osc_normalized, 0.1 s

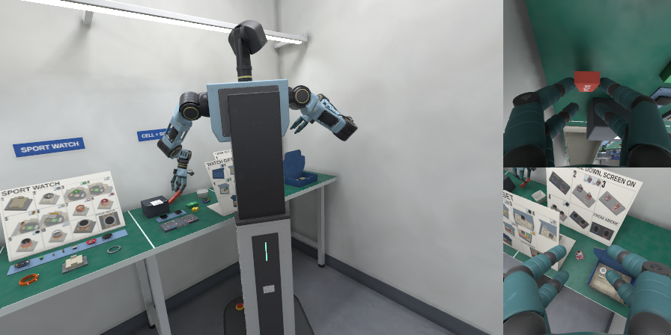R 440 -343 382, 40 59 -70, 83 -56 0, 48, tips 19 -32 131, 19 32 131, -19 33 131, -19 -33 131. L 467 423 77, -23 31 -92, -81 -59 0, 25, tips 19 20 132, 19 -21 131, -19 -18 131, -19 18 130. Base. Camera -971 136 506, 96 -13 -23, -15 -99 -8

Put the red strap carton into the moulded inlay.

[0.000, 0.000, 0.000, 0.000, 0.000, 0.000, 0.13, 0.000, 0.000, 0.000, 0.000, 0.000, 0.000, 0.000, 0.000, 0.000, 0.000, 0.000, 0.000, 0.011, -0.017, -0.066, -0.025, -0.014, 0.007, 0.60, 0.000, 0.000, 0.000, 0.000, 0.000, 0.000, 0.000, 0.000, 0.000, 0.000, 0.000, 0.000, 0.000, 0.000, 0.000]
